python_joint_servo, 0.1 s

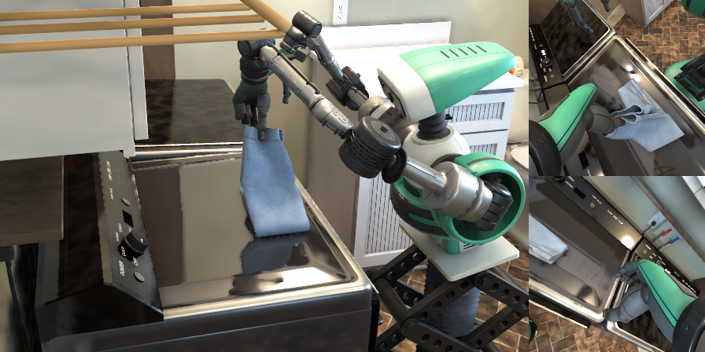R joints 150 88 -85 121 -81 103 -147, 383 -345 1136, -2 0 -100, 100 1 -2, 68, tips 15 5 124, 21 88 125, 4 88 126, -12 89 122, -28 90 109. L joints 131 0 -74 52 113 -105 -31, 485 -66 1155, 2 36 -93, 6 93 36, 0, tips 15 -35 126, 25 -50 126, 7 -50 127, -10 -43 56, -22 -42 51. Torso joints 164. Base. Camera 860 1333 1734, -24 -87 -43, -97 26 1
right.servo_j([2.617, 1.537, -1.484, 2.105, -1.420, 1.799, -2.569])
right.gripper.move(0.068)
right.move_thumb(0.015, 0.005, 0.124)
right.move_index(0.021, 0.088, 0.125)
right.move_middle(0.004, 0.088, 0.126)
right.move_ring(-0.012, 0.089, 0.122)
right.move_little(-0.028, 0.090, 0.109)
left.servo_j([2.278, -0.006, -1.296, 0.900, 1.974, -1.832, -0.546])
left.gripper.move(0.000)
left.move_thumb(0.015, -0.035, 0.126)
left.move_index(0.025, -0.050, 0.126)
left.move_middle(0.007, -0.050, 0.127)
left.move_ring(-0.010, -0.043, 0.056)
left.move_little(-0.022, -0.042, 0.051)
torso.move(0.164)
base.move(0.000, 0.000, 0.000)

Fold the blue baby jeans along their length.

right.servo_j([2.619, 1.536, -1.482, 2.104, -1.418, 1.801, -2.569])
right.gripper.move(0.069)
right.move_thumb(0.015, 0.004, 0.124)
right.move_index(0.021, 0.088, 0.126)
right.move_ring(-0.012, 0.090, 0.122)
left.servo_j([2.306, -0.046, -1.370, 0.870, 2.015, -1.814, -0.556])
left.move_thumb(0.020, -0.077, 0.105)
left.move_index(0.019, -0.033, 0.117)
left.move_middle(0.004, -0.032, 0.114)
left.move_ring(-0.011, -0.044, 0.055)
left.move_little(-0.021, -0.041, 0.051)
